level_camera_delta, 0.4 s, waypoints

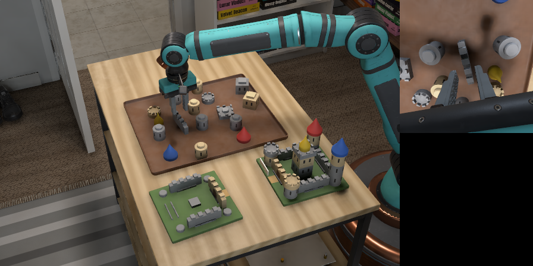R -104 1083 1356, 0 100 0, -89 -1 -45, 30. Camera 1165, -2 66 75, 100 4 0

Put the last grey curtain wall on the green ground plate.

R499548500500501500501
